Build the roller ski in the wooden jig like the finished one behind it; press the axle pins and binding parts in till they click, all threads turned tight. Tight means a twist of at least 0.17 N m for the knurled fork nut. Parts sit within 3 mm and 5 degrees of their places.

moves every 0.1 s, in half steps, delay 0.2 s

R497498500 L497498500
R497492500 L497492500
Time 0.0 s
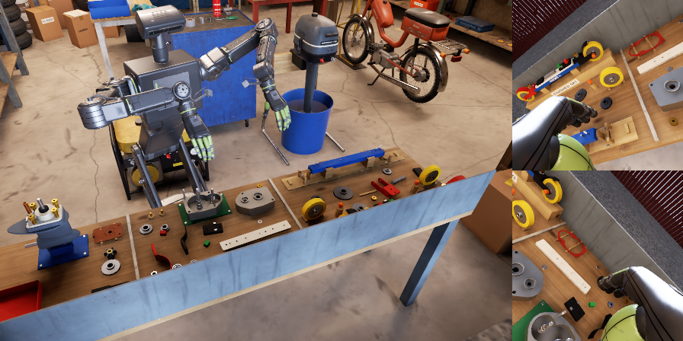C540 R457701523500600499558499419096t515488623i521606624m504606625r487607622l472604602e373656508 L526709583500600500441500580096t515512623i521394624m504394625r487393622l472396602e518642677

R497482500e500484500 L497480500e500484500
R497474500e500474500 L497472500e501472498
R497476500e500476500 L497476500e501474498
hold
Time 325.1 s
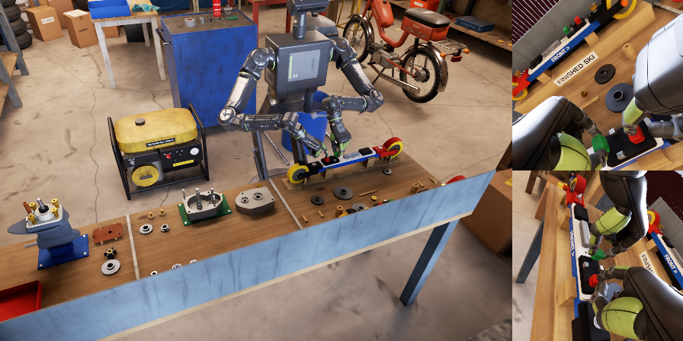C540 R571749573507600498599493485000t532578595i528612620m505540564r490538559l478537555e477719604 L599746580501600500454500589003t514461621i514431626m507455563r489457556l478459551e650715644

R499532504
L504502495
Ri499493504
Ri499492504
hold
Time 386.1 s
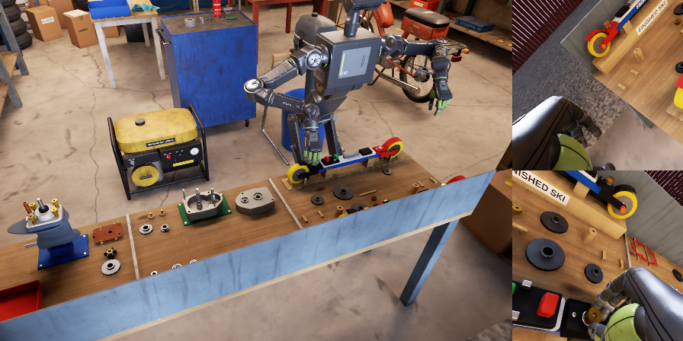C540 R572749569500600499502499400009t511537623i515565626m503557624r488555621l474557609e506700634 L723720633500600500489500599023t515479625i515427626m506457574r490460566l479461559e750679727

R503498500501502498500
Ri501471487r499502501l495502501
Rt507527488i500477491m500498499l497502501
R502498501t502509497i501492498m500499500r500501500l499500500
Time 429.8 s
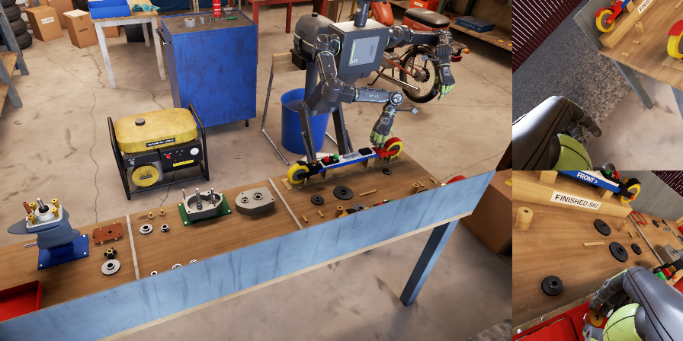C540 R658750602500600498448499415020t516530624i521566625m504565625r487562622l473564609e595694633 L743721672500600500488500599023t515479625i515427626m506457574r490460566l479461559e770679767

hold
hold
hold
R496496502501492498500
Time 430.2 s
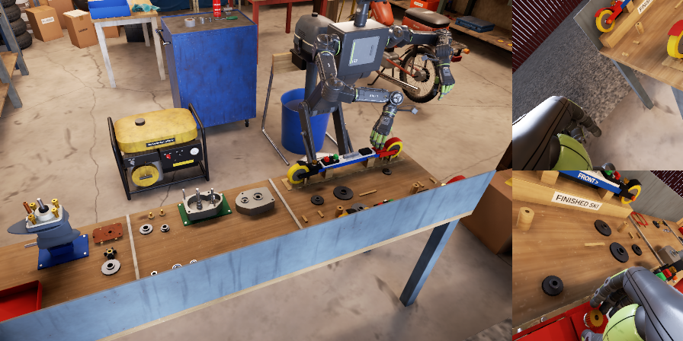C540 R658749602500600498449499414028t515525624i521568625m504568625r487569622l473571609e595694633 L743721672500600500488500599023t515479625i515427626m506457574r490460566l479461559e770679767

R495492504503476500500
R494492501502448501500
R497496500500416500500
R497498500501396498500e410472502
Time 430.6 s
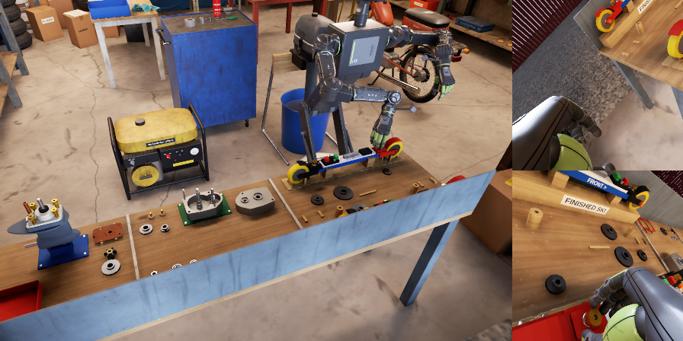C540 R658749602500600500467500406028t515525624i521568625m504568625r487569622l473571609e589693632 L743721672499600500488500599023t515479625i515427626m506457574r490460566l479461559e770679767

R496498502501392498500
R496498502500392500500e421468510
R499498502498394499500
R499496502500404497500e457464507
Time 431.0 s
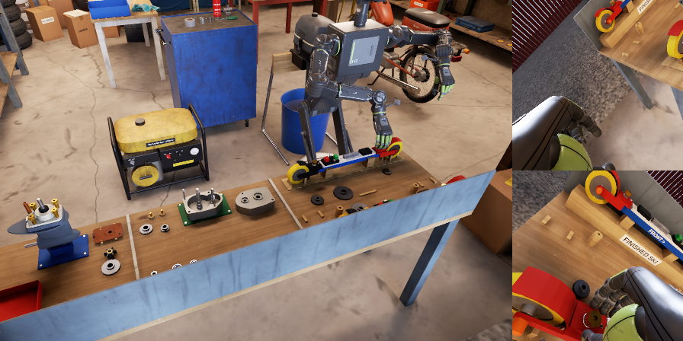C540 R657749602499600500543500410028t515525624i521568625m504568625r487569622l473571609e571687633 L742720672500600500488500599023t515479625i515427626m506457574r490460566l479461559e770679767

R499496502501422498500
R498496499501432498500
R498498499501438498500
R497498498500450497500
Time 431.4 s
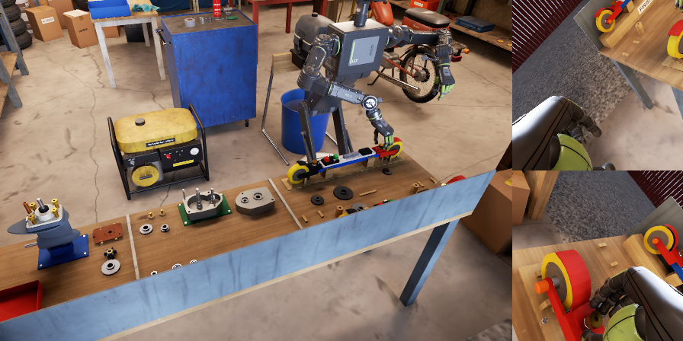C540 R657749603499600500588501452028t515525624i521568625m504568625r487569622l473571609e566680634 L743720672500600500488500599023t515479625i515427626m506457574r490460566l479461559e770679767

R496502499498462499500
R496502502498478499500e503504500
hold
hold
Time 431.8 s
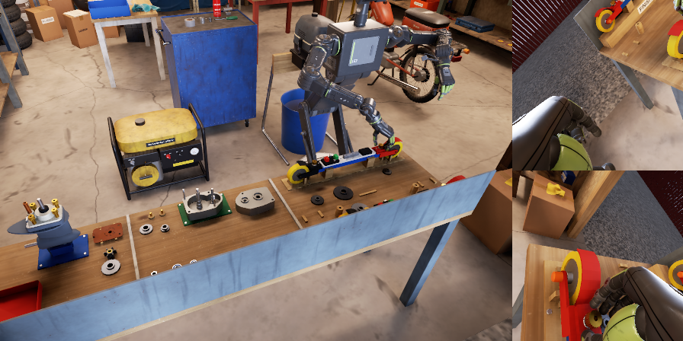C540 R657749602500600499598500478028t515525624i521568625m504568625r487569622l473571609e566681634 L743721672500600500488500599023t515479625i515427626m506457574r490460566l479461559e770679767

hold
Rt500505500i500495500m500495500r500495500l500495500
hold
Ri500495500m500495500r500495500l500495500
Rt500504500i500495500m500495500r500494500l500495500
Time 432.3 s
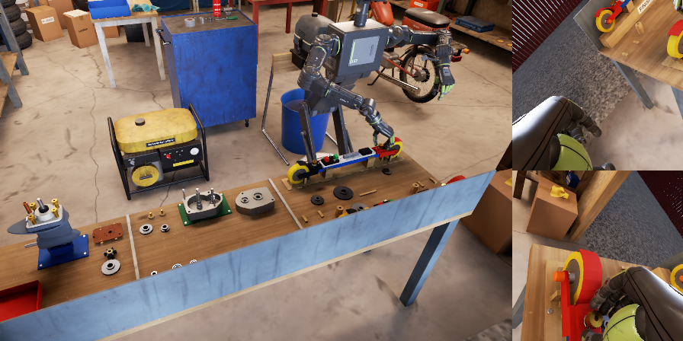C540 R657749602500600499598500479021t515528624i521565625m504565625r487565622l473567609e566681634 L743721672500600500488500599023t515479625i515427626m506457574r490460566l479461559e770679767

Rt500504500i500497500m500495500r500495500l500495500
Rt500501500i499500500m500495500r500494500l500494500
Rt500504499i499497499m501499499
Rt500509497i499494498m501499498
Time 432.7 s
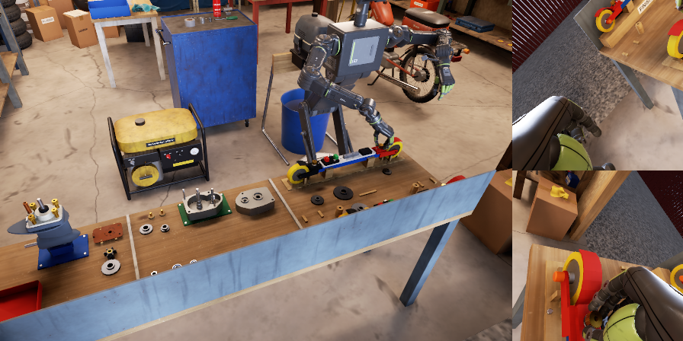C540 R657749602500600499598500479016t515530625i521563626m503561626r487559622l473562609e566681634 L743721672500600500488500599023t515479625i515427626m506457574r490460566l479461559e770679767

Rt500510497
Rt500510497i500493498m500496499r500498500l500498500
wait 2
Ri500493498
Rt501510497
hold
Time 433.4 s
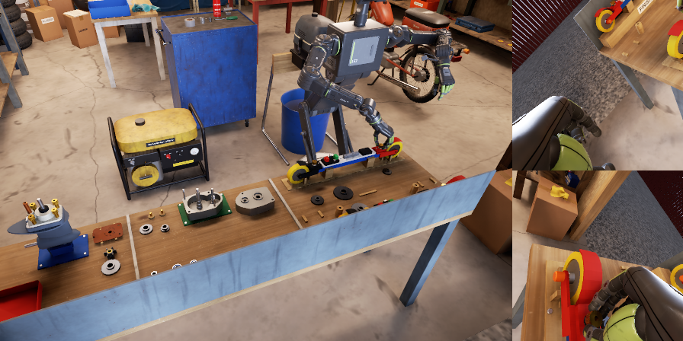C540 R657749602500600499598500479015t516532624i522562625m504561626r487555622l473557609e566681634 L743720672500600500488500599023t515479625i515427626m506457574r490460566l479461559e770679767

Rt501511497i499493498m500496498
Ri499492498
R497498500502514501500t501520493i499487496m501493497
R498500503502538501500t503532486i499481493m501490496e496504502
R498500503500556500500t505538480i499477490m501488494e490526507
R498500503500570500500t506539479i498477490m501487494e494550511
R498500503500582500500t508540478m501485493
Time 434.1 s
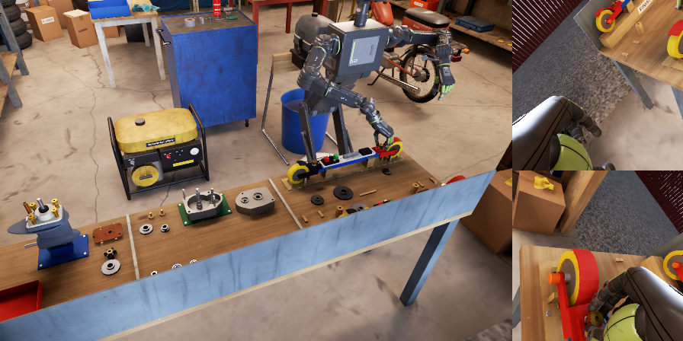C540 R657749602499600500590500456012t513534623i523560625m504562625r487555622l473557609e565683635 L743721672500600500488500599023t515479625i515427626m506457574r490460566l479461559e770679767

R500498500498574499500t510537480i494481491m501482492
R498498496498558499500t513537480m501480491
R497498498500546500500
R500496500500542500500
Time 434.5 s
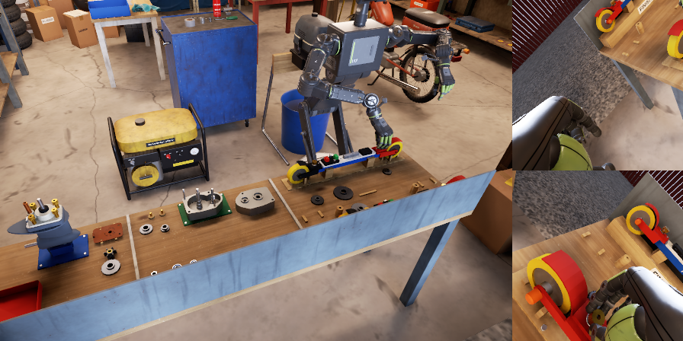C540 R657750603500600499556499417007t510537622i528554624m504564626r487555622l473557609e567690635 L743721672500600500488500599023t515479625i515427626m506457574r490460566l479461559e770679767

R501496498500542500500t514535480m501480490
R501496498500542500500i490484491
R500496497500542500500
R500496497500542500500t516534480i490482490m501479490
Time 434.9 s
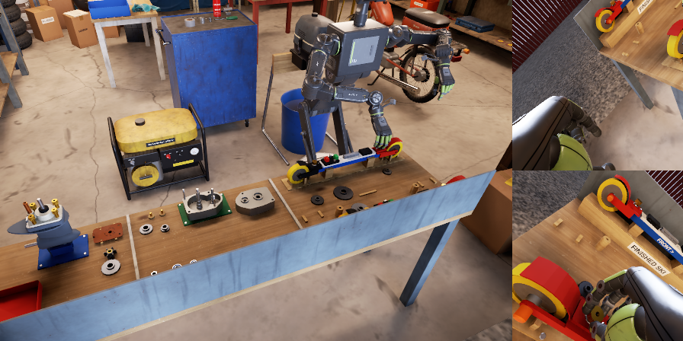C540 R657750603500600499528499404005t510539622i529554623m504564626r487555622l473557609e573694635 L743721672500600500488500599023t515479625i515427626m506457574r490460566l479461559e770679767

R500496497500530500500
R498496496
R494496495502504501500t513536479i493479490m504476489r500499500l500499500
R490496497t497530482i495482492m504482493r500497500l500497500
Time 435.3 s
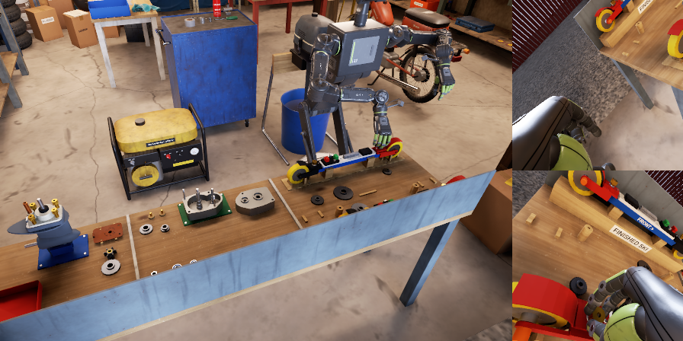C540 R658750603501600499508499400000t524545620i524553623m501564626r487555622l473557609e579696634 L743721672499600500488500599023t515479625i515427626m506457574r490460566l479461559e770679767

Rt497528483i496481491
R495498506t495517490i497484493m505491496r500501500l499500500
R501500506500498500500t492498501i498496498m502498498r500509500l499507500
Rt489479506i500509500m501507499r501509499l500510500
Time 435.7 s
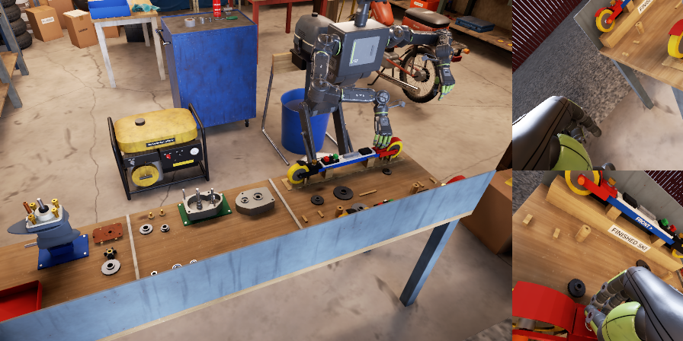C540 R658749602501600499507499400000t526551618i522556625m503559626r487553622l473555609e579695634 L743721672500600500488500599023t515479625i515427626m506457574r490460566l479461559e770679767

R500500507t489474507i500511501m500509500r500513500l500513500
Rt489473507i500510501m501509500r500510500l501509500
R494502505t488476504m500505500l500506500
R498498503t495491501m500501500
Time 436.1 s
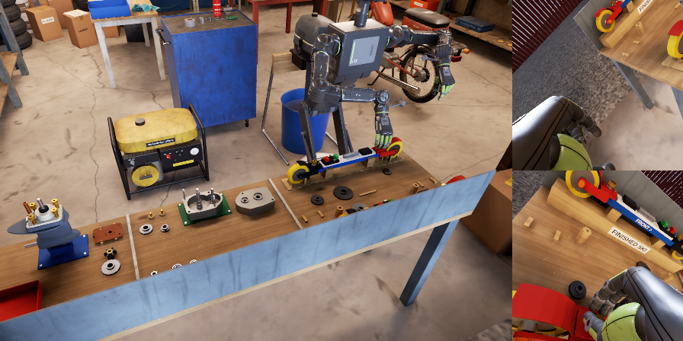C540 R659749602501600499507499400021t518531624i522566626m504567625r487566621l472568609e579696634 L743721672500600500488500599023t515479625i515427626m506457574r490460566l479461559e770678767

Rt499499500
R494496501502488501500t502503500
R490494500502474501500
R488494499500452500500e455478503
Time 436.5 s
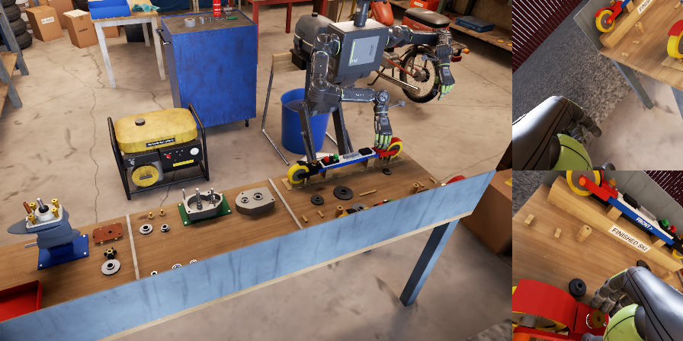C540 R658749602500600499511499401030t514523625i521568626m504569625r487569621l472570609e578695634 L743721672500600500488500599023t515479625i515427626m506457574r490460566l479461559e770679767

R493496500500426500500e445472506
R496496502501412498500
R498498503501410498500
R499498502500416497500e474466500
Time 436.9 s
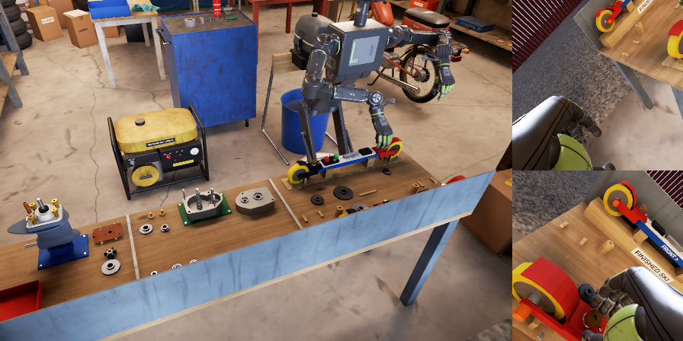C540 R657749602499600500556500417029t515525625i521568626m504569625r487569621l472570609e568690635 L743720672500600500488500599023t515479625i515427626m506457574r490460566l479461559e770679767

R498498499500424497500
R498496499498434499500
R498498499498448499500
R498500499500460500500
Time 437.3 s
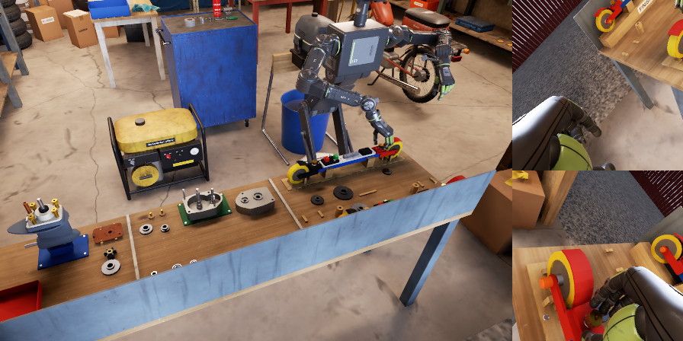C540 R657749602499600499592500461029t515525625i521568626m504569625r487569621l472570609e564685635 L743721672500600500488500599023t515479625i515427626m506457574r490460566l479461559e770679767

R497502500501478498500
hold
R497498500500498500500
R499498502
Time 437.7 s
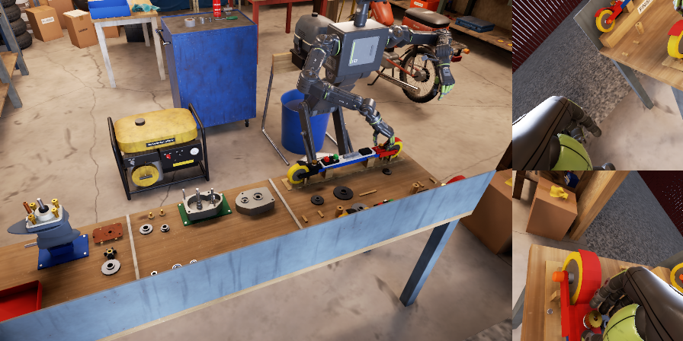C540 R657749602500600500598500478029t515525625i521568626m504569625r487569621l472570609e565686635 L743721672500600500488500599023t515479625i515427626m506457574r490460566l479461559e770679767

hold
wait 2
Rt500506500i500493500m500495500r500495500l500495500
R499496502
Ri500493500m500495500r500495500l500495500
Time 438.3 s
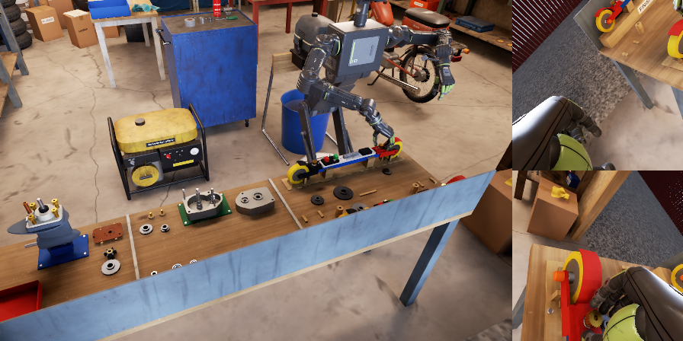C540 R657749602500600500598500479027t515526625i521568626m504568625r487568621l472570610e565686635 L743720672500600500488500599023t515479625i515427626m506457574r490460566l479461559e770679767

Rt500505500i500497499m500495500r500495500l500494500
Rt500500499m500495500r500495500l500494500
Rm500495500r500495500l500494500
Rt500504499i499497499m500499499r500494500l500496500
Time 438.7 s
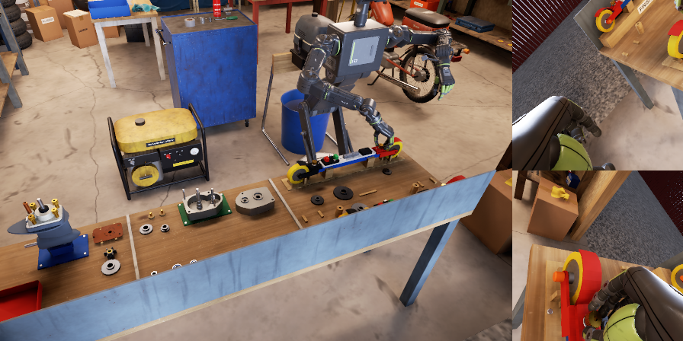C540 R657749602500600500598500479017t515530625i522563626m504562626r487561622l472562610e566686635 L743721672500600500488500599023t515479625i515427626m506457574r490460566l479461559e770679767

R496498502t501510498i499495499m500499499
Rt501513497i499493498m500499498
Rm500497499
hold
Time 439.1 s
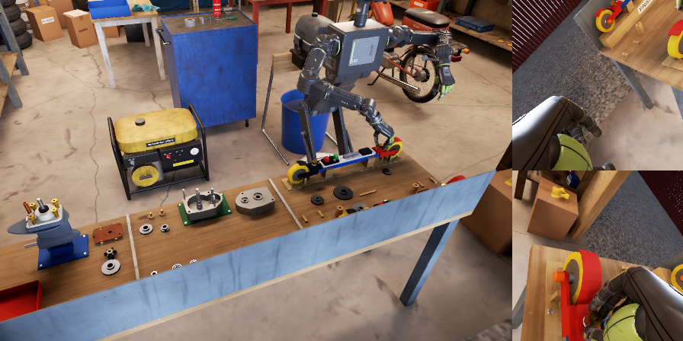C540 R657749602500600500598500479015t515532624i521563626m504562625r487556622l472558610e565686635 L743720672500600500488500599023t515479625i515427626m506457574r490460566l479461559e770679767

Ri500492498m501496499
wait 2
R498500503500528500500t502520494i499487496m500494497
R498502503500556500500t504531487i498481493m500490496e490516507
R498500503499570502500t506539480i498477490m500488494e495548514
R498500503499580502500t508540479i498476490m501486494e507560513
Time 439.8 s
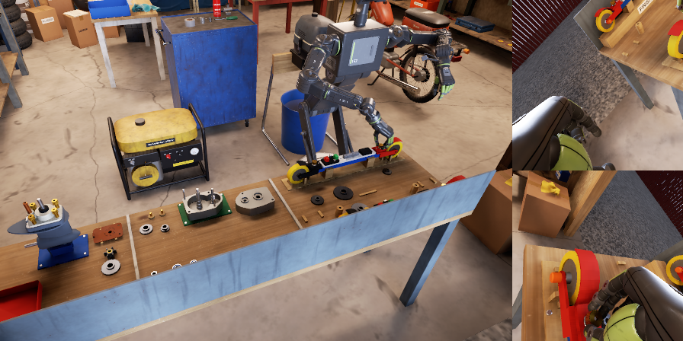C540 R657749602500600500592500460013t513533624i522562626m504562625r487555622l472558610e564687636 L743721672500600500488500599023t515479625i515427626m506457574r490460566l479461559e770679767

R498500499498578499500t510540478i498475489m502485493
R497498498498556499500t513539479m502483492
R497498498500538500500t515539479
R497498498500530500500
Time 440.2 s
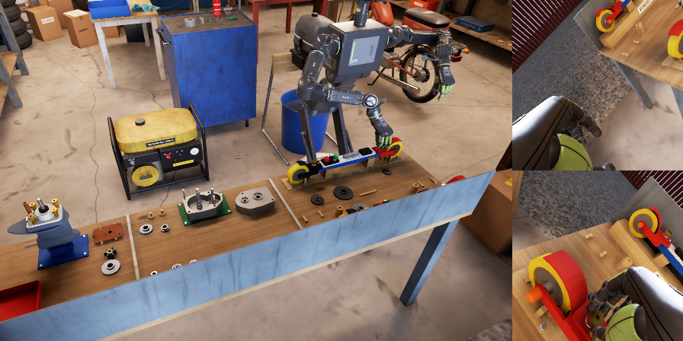C540 R657749603500600499561499420010t507536623i525559625m505563626r487555622l472558610e566696637 L743721672500600500488500599023t515479625i515427626m506457574r490460566l479461559e770679767

R497498500500522500500t517538479
R497498500500512500500
R496498499t519538478m500482491
hold
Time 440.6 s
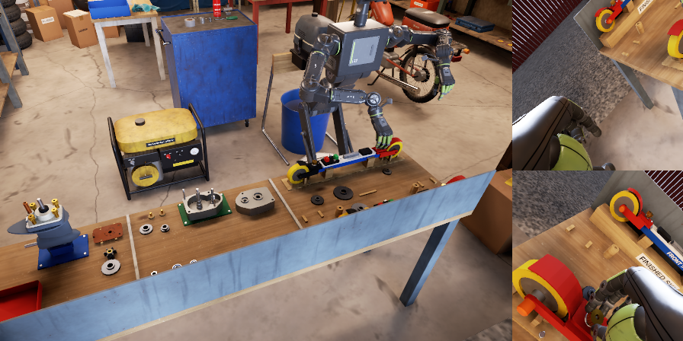C540 R657749602501600499547499412009t507536623i526558625m504564626r487555622l472558610e569698637 L743721672500600500488500599023t515479625i515427626m506457574r490460566l479461559e770679767

Rt520538478i494478489
R496498499502506501500
R497498498502520501500t520538478i494476488
R497498498499524502500
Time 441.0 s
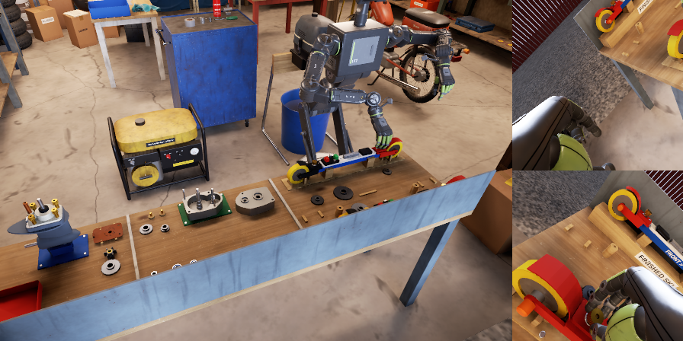C540 R657749603501600499545499411009t510537623i525560625m502562625r487555622l472558610e569698637 L743720672500600500488500599023t515479625i515427626m506457574r490460566l479461559e770679767

hold
Rt495523485i498479490m503487495r500498500l500497500
Rt493520488i499478490r500497500
Rt492514492
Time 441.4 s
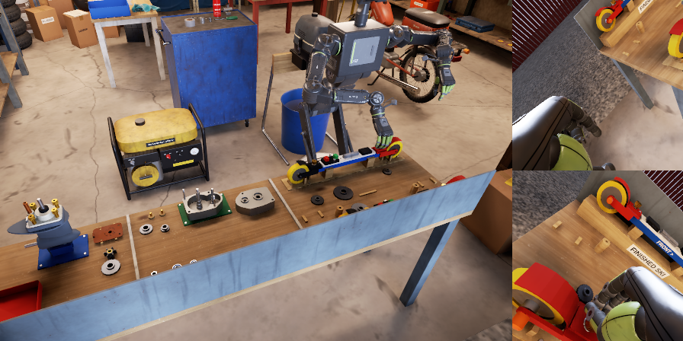C540 R658750601500600498536498407000t529559613i520556624m503555623r487555622l472558610e572699637 L743721672499600500488500599023t515479625i515427626m506457574r490460566l479461559e770679767

Rt493512493i500479491m501492497r500499500
R499500504t491500500i500488495m500499499r500505500l499504500
R502500501t490479508i500502499m500508501r500510500l500508500
R502500501t489467510i500511501m499513502r500515500l500513500
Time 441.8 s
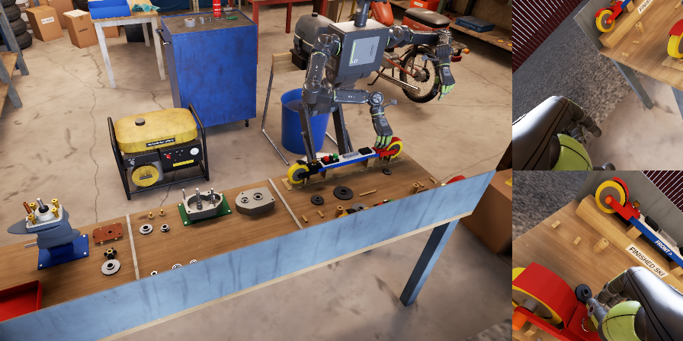C540 R657749601500600498535498406000t530558615i522557625m505555624r487554622l472556610e572699637 L743720672500600500488500599023t515479625i515427626m506457574r490460566l479461559e770678767

Rt488469509i501511501m500514502r500511500l500509500
R496500505t487470508m500508501r500507500l500508500
Rt485471506
R489504504t484476503
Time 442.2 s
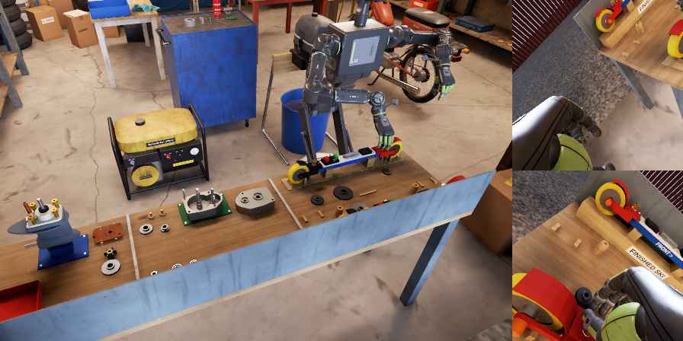C540 R659749601500600498535498406015t525537622i521567625m504569625r487568622l472568610e573699636 L743721672499600500488500599023t515479625i515427626m506457574r490460566l479461559e770679767

R494496501500494500500t493492500m500499500
R495494506500482500500t501504500e486486499
R494494508501462498500t504509500
R494496508503434500500
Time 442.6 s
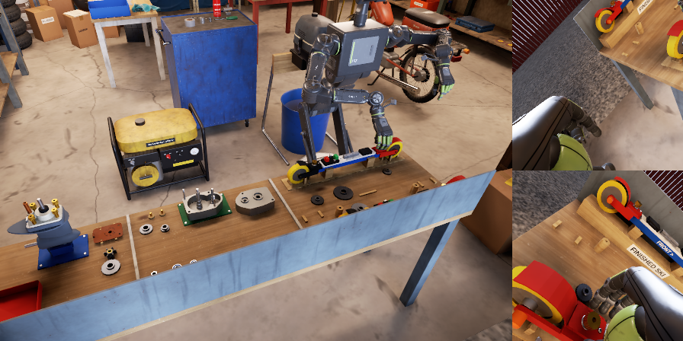C540 R657749601500600499540499409035t511518625i521568625m504568625r487569622l472570610e571698637 L742720672500600500489500599023t515479625i515427626m506457574r490460566l479461559e770679767

R496498505500416500500
R497496500498414499500e477462497
R498498499501422498500
R498498496501436498500
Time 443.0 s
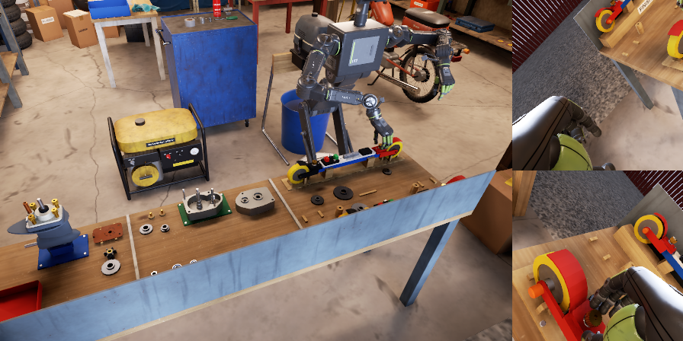C540 R657749603499600499583500444028t514525625i521568625m504568625r487569622l472570610e564692637 L743720672500600500488500599023t515479625i515427626m506457574r490460566l479461559e770679767

R500502500500450497500
R500500500498470499500
R497500500500488500500
hold
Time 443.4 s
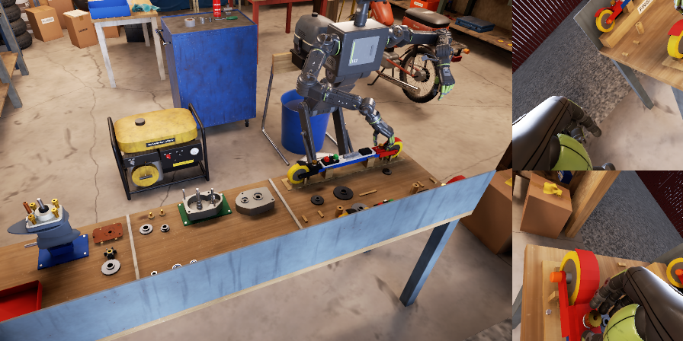C540 R657749602500600499597500477028t514525625i521568625m504568625r487569622l472570610e565690636 L743721672500600500488500599023t515479625i515427626m506457574r490460566l479461559e770679767

hold
Rt501503500i500499500m500499500r500499500l500498500
Rt501507500i500495500m500495500r500495500l500495500
Rl500495500
R499496502t500506500i500495500m500495500r500495500l500494500
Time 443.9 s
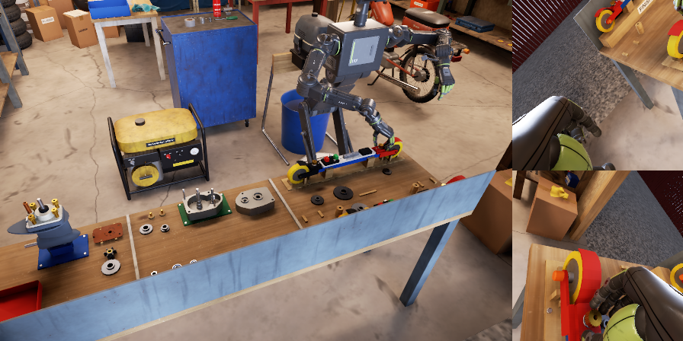C540 R657749602500600499598500478024t515527625i521567625m504567625r487567622l472569610e565690636 L743720672500600500488500599023t515479625i515427626m506457574r490460566l479461559e770679767

Rt500506500i499500500m500495500r500495500l500494500
Rt500501500m500495500r500495500l500494500
Rt500500499m500497500r500495500l500494500
Rt500508498i500495499m500499499r500496500l500498499
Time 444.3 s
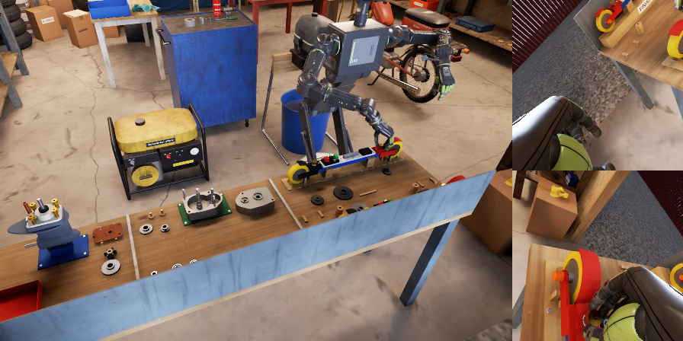C540 R657749602500600499598500478017t515531626i521565626m504561626r487561622l472561610e565690636 L743720672500600500488500599023t515479625i515427626m506457574r490460566l479461559e770679767

Rt501513496i500492498m500498498
Rt501510498i500495499m500499499
Rt501511497i500495499m500498499
R499500502t501511497i500494499m500497499
Rt501512496i500493498
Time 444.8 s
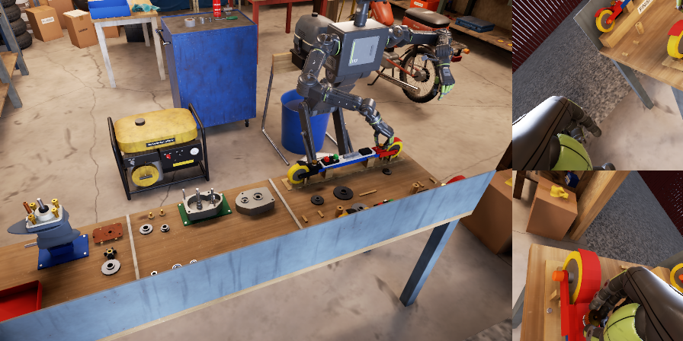C540 R657749602500600499598500478015t515532625i521564626m504561625r487557622l472559609e565690636 L743720672500600500488500599023t515479625i515427626m506457574r490460566l479461559e770679767

hold
Rt501514496i499492498
R499498502
hold
R499498502500506500500t502521493i500489496m500495498
R499500504500532500500t504534485i499481493m501491496e492516507
R499500504500560500500t507544475i499475489m501487494e491542515
R499500504500576500500e501556518
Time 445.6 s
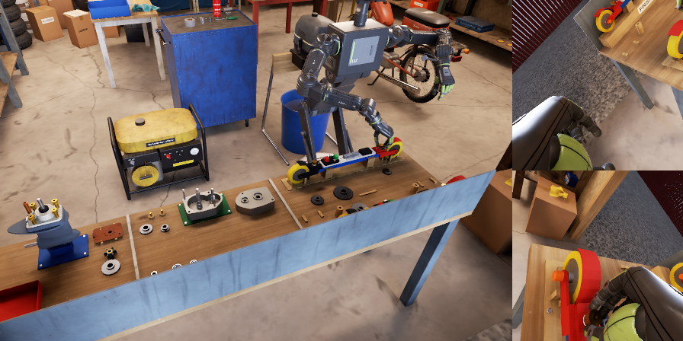C540 R657749602500600500596500474014t514533625i521563626m504561625r487557622l472559609e564691637 L743721672500600500488500599023t515479625i515427626m506457574r490460566l479461559e770679767

R499500502500584500500i499475489m501485493r500499500l500499500
R498498499498572499500t513541477
R497498498497548500500t516541477m501482492
R494498498499528502500
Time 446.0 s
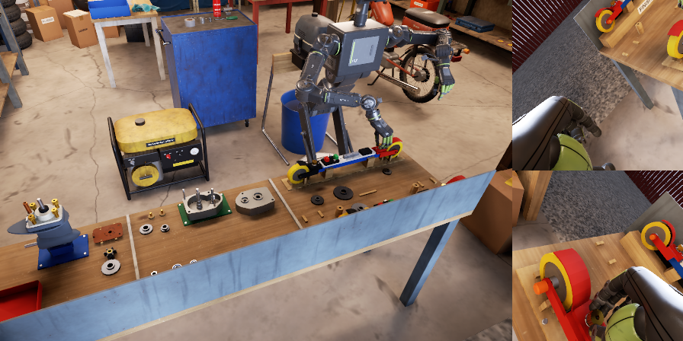C540 R657749603501600500569499427012t506536623i520562625m504564626r487556622l472559609e566701639 L743720672500600500488500599023t515479625i515427626m506457574r490460566l479461559e770679767

R494498498502518501500t519542476
R494498498502512501500
R496498502500496500500
Rt520542476
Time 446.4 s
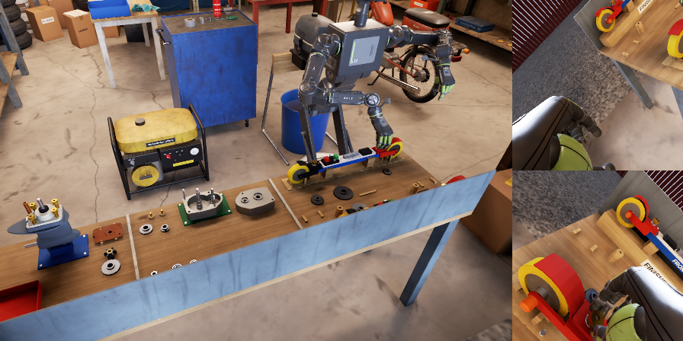C540 R658749602501600499553499415012t506536623i519562625m504563626r487556622l472558609e568702639 L743721672499600500488500599023t515479625i515427626m506457574r490460566l479461559e770679767

R496498502500496500500
hold
Rt520542475
Rt513526490i501486495m500490496
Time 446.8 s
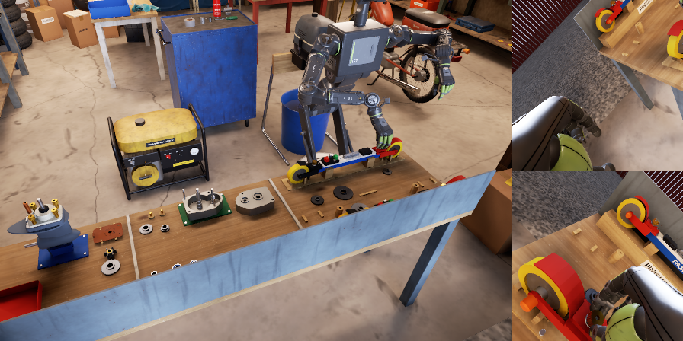C540 R657749602501600499556498417012t508535624i519563625m504563626r487556622l472558609e567702640 L743720672500600500488500599023t515479625i515427626m506457574r490460566l479461559e770679767

Rt501503500i500499500m500499500
Rt500498500i499502500m500502500r500502500l500502500
Rt500496500i499504500m500504500r500505500l500504500
Rt502488499i499509499m500508499r500510500l500512500
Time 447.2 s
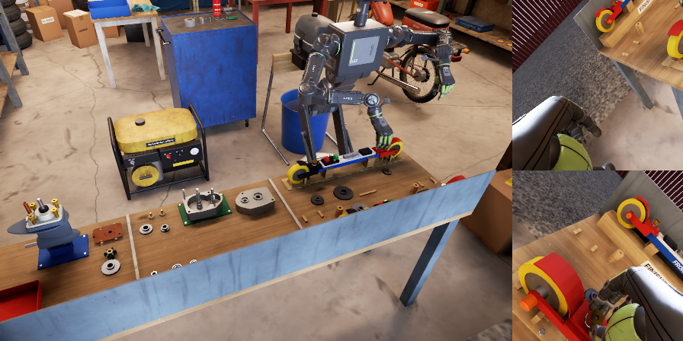C540 R657749602501600499556499417015t507534624i520564625m504565626r487556622l472558609e567702639 L743721672500600500488500599023t515479625i515427626m506457574r490460566l479461559e770679767

Rt506487500i501510500m500509499r500511500l499512500
Rt506491500i501508500m500504499r500510500l500510500
Rt505498501i501500501m500499500
Ri501496500
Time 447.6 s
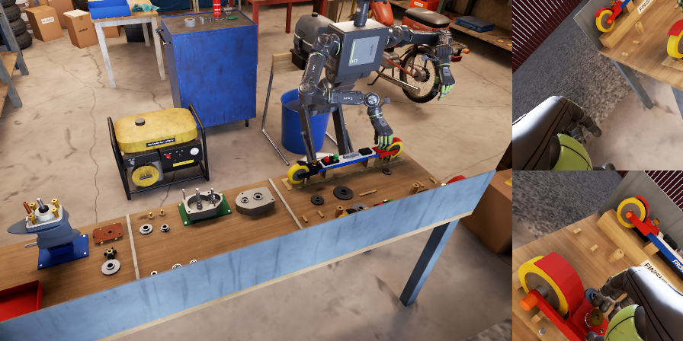C540 R657749603501600499556499417037t512522624i520574625m504573625r487568622l472571609e567702639 L743721672500600500488500599023t515479625i515427626m506457574r490460566l479461559e770679767

R499496502
R499488502t501501500
R499474502
R494458508t501496500i500504500m500504500r500504500l500504500
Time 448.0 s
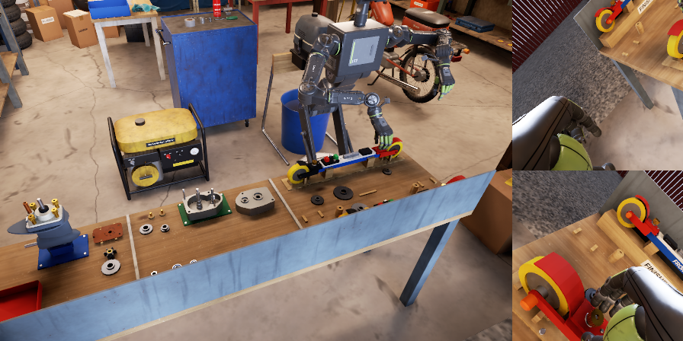C540 R657749603501600499556499417032t514523624i521571625m504571625r487570622l472573609e568702639 L743721672500600500488500599023t515479625i515427626m506457574r490460566l479461559e770679767

R489442521
R483432535i500503500
R481432548
R478436551
